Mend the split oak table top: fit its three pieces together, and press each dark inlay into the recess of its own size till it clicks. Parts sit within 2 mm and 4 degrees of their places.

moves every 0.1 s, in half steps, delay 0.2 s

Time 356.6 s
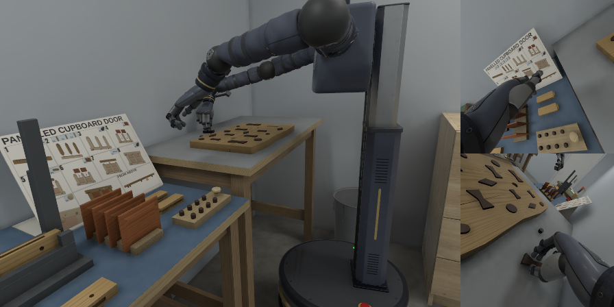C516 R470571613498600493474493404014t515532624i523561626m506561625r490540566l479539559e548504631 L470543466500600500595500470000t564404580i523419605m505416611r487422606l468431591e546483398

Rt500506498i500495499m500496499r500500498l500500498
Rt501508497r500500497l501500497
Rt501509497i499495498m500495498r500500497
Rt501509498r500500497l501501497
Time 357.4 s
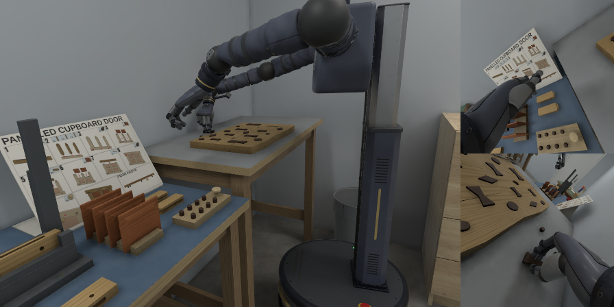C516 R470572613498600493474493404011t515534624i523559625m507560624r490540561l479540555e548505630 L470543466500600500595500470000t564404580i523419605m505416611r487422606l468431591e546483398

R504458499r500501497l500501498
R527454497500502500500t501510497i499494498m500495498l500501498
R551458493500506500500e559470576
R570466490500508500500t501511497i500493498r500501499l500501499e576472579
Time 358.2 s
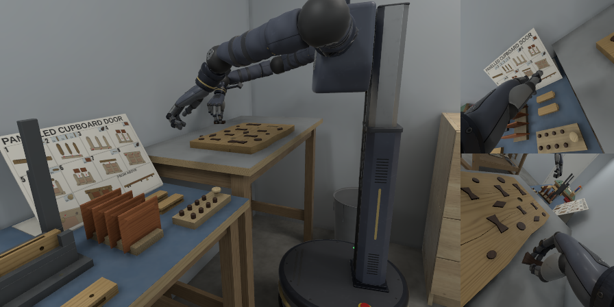C516 R487560610498600494467494406010t515534624i524559626m506560625r490542556l478542551e566497649 L470543466500600500595500470000t564404580i523419605m505416611r487422606l468431591e546482398

R602500481497510499500e589484537
R602500481499510498500e586484530
R602500481499510498500e587482524
R602500481500510500500e589480518
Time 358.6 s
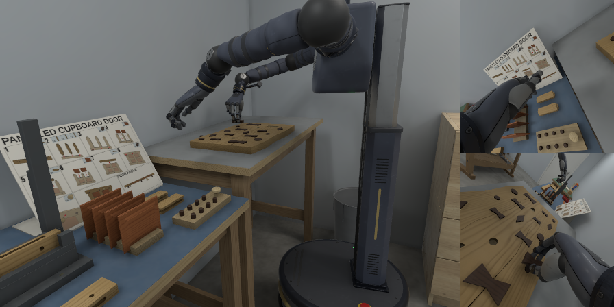C516 R510560606497600494460493409010t515534624i524559626m506560625r490543556l478542551e587494660 L471543466500600500595500470000t564404580i523419605m505416611r487422606l468431591e546483398

R601500482500510500500e590482513
R601500482499512498500e588480507
R602502484499512498500
R588504485500508500500
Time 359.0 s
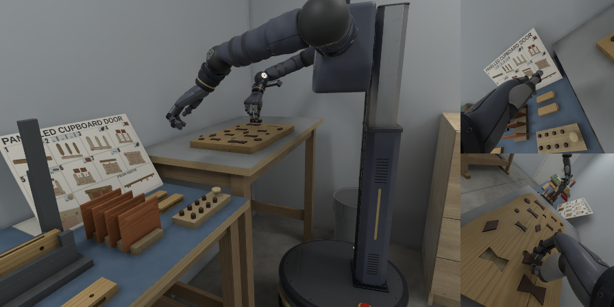C516 R532560602496600495452493413010t515534624i524559626m506560625r490543556l478542551e606490664 L471543466500600500595500470000t564404580i523419605m505416611r487422606l468431591e546482398

R560508489500506500500
R530510495
R511506498499500498500
Rt502512497i498493498
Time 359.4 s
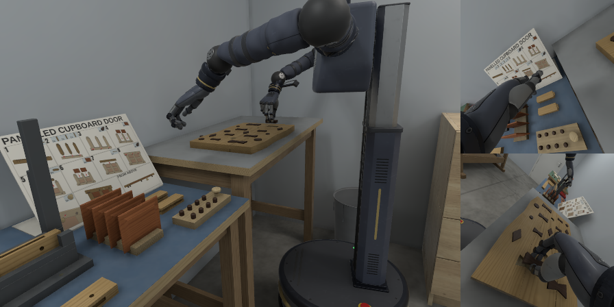C516 R549561600496600495446493416010t515534624i524559626m506560625r490543556l478542551e623486664 L471543466500600500595500470000t564404580i523419605m505416611r487422606l468431591e546482398

hold
hold
R499512498500502500500
R499522498500504500500
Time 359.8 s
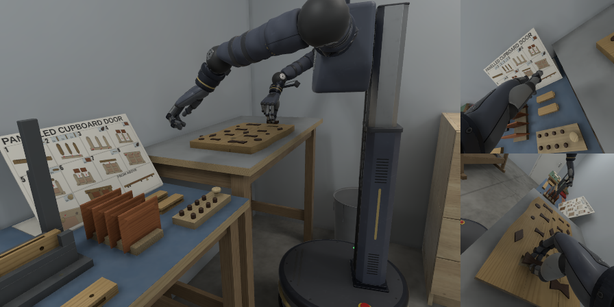C516 R550562599496600494447493416010t515534624i523559626m506560625r490543556l478542551e624486664 L470543466500600500595500470000t564404580i523419605m505416611r487422606l468431591e546482398

R500518500
R498510501t502510496i499494497
R500508500
Ri499494498
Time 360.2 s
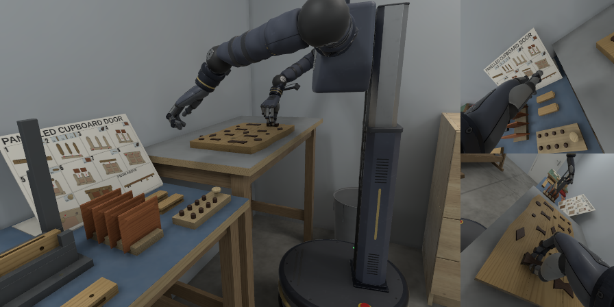C516 R549565599496600494445493417010t515534624i523559626m506560625r490543556l478542551e623487664 L470543466500600500595500470000t564404580i523419605m505416611r487422606l468431591e546482398

R500504500t502512497
hold
hold
hold
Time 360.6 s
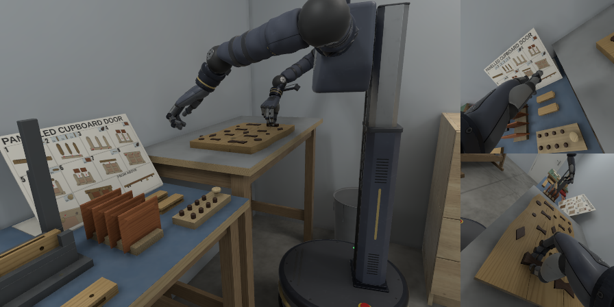C516 R549566599496600495445493417010t516534624i523559625m506559625r490543556l478542551e622487664 L471543466500600500595500470000t564404580i523419605m505416611r487422606l468431591e546482398

R500502500500498500500
R500500500500494500500
hold
R500502500
hold
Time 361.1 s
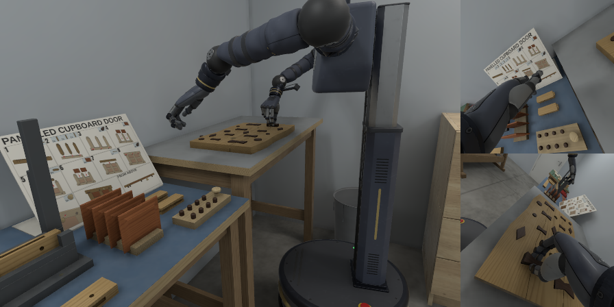C516 R549566599496600495447494416010t516534624i523559626m506559625r490543556l478542551e622487664 L471543466500600500595500470000t564404580i523419605m505416611r487422606l468431591e546482398

hold
R500498500
R501496502500502500500
hold
R500500500
